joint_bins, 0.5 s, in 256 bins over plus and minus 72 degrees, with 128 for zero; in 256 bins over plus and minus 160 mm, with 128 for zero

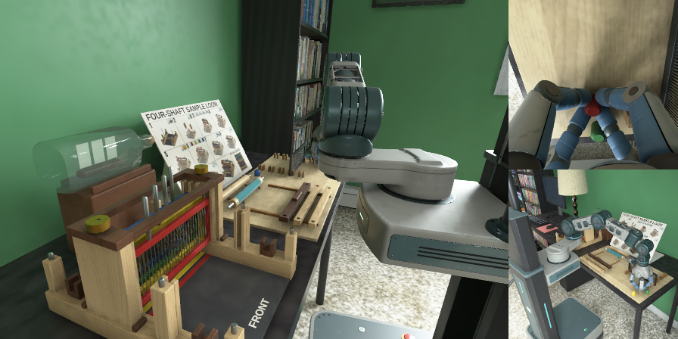R joints -10 96 63 53 1 63 -27, 262 -493 27, -1 0 -100, 52 -86 0, 15, tips 0 -17 156, 17 0 157, 0 17 157, -17 0 157. Torso joints 508. Base. Camera 268 679 388, 23 -92 -33, -97 -25 2

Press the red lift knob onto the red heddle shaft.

127 130 125 129 126 129 129 0 128 133 124 121 128 119 128 121 118 135 128 119 128 128 128 128
